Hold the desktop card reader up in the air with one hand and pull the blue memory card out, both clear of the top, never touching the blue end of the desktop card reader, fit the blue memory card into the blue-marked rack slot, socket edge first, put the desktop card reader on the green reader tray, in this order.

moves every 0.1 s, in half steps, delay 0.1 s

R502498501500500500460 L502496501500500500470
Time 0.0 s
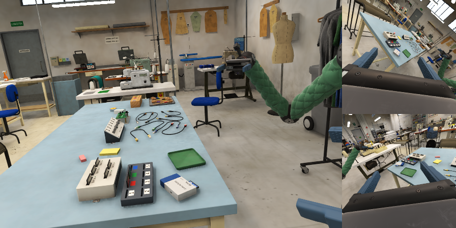C515 R562529525443511419418499557110e672611610 L540540319437517576565459564110e680599279

R501500496503500503460 L496502516496500499500
R498502484506500507460 L487510535489502499500
R491504469511500509460 L477518557480504497500
R487506456516500512460 L467526574476506495500
R488508449519498515460 L461532588471506494500
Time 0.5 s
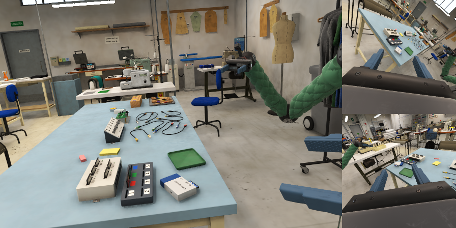C515 R560530520442513419418492557056e670610611 L536543327439525575566464566080e678595277

R487510446520498517475 L457536598467506493500
R487510448519498515500 L460534593469508492500
R488508451519498515500 L465532583471508494500e430430481
R488508451519498515500 L467532580473508493500e415480510
R486508452518498513500 L465534583471508494500e393536547
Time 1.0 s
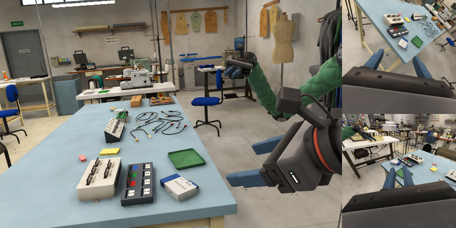C515 R556533506441519421420471552020e659607610 L525553350446548569568477569080e664577269

R485510448519498515500 L459538591471510492500e378548562
R483510447520496517500 L457538596471512492500e379524557
R484510444520496517500 L460538595470512490500e383508556
R486510444521496515500 L462538594468514490500e385508562
R486510444521496515500 L460540595468514490500
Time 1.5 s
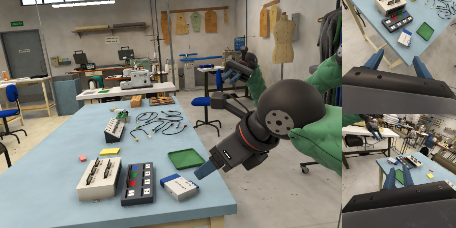C515 R551536491440524423424451543020e646606606 L514564373457569558574490567080e637582281

R484510444521496515500 L459544591470514490500
R484510444521494517500 L460544593472514489500
R484510444521494517500 L461546590472516489500e399488575
R484512444521494515500 L463550588474516489500e406486577
R485510446521494515500 L464550579476514490500
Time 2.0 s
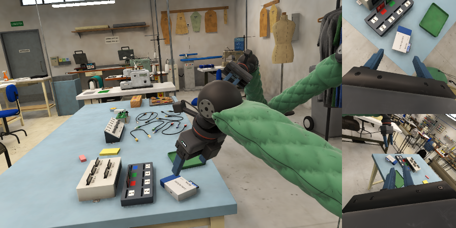C515 R546540476440531426431434529020e631605598 L503576397472586543582498557080e610582299

R486510450518494513500 L468552571481510491500
R489508462515496510500 L476546555488506495500
R492504471512498507500 L484538538
R498498484505498505500 L492518517
hold
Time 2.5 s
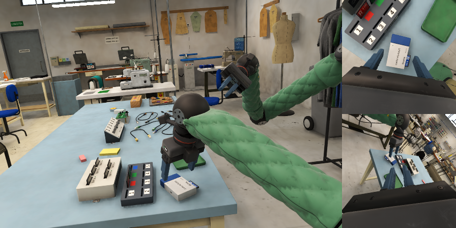C515 R542542466440535428436425517020e620602591 L496589411479592534586500552080e596582313

hold
hold
R502498501 L502498501
hold
hold
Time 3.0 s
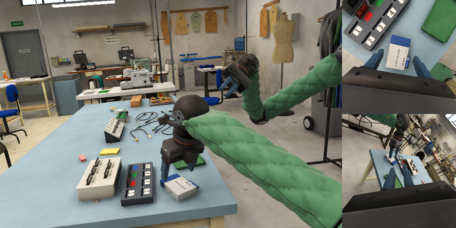C515 R542543465440535428437424516020e620602591 L496589411479591534586500552080e596582314

R504496501 L504494501
hold
R502496501
L502498499
hold
L501504502
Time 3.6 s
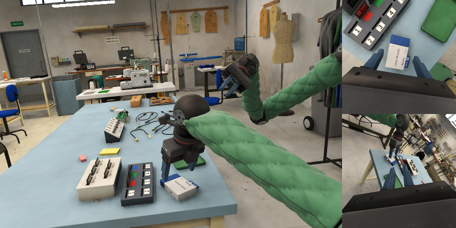C515 R542542466440535428437424516020e620602591 L496589411479591535586500552080e596582314

L497516505
L494528508
L493532510
L493532512
L495528512
